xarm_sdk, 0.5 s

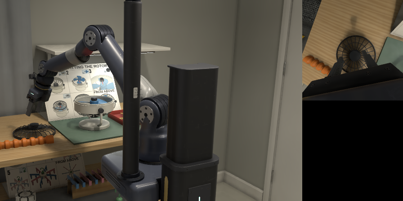R 642 315 949, 30 26 -92, 65 -76 0, 60. Base. Camera -1064 634 1416, 85 -46 -24, -47 -88 3
arm.set_servo_cartesian([642.2, 314.7, 948.8, -179.8, -23.5, 40.7])
arm.set_gripper_position(467)
base.move(0.0, 0.0, 0.0)

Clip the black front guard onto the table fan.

arm.set_servo_cartesian([642.7, 314.9, 934.3, -180.1, -24.7, 41.4])
base.move(-0.1, 0.0, 0.0)
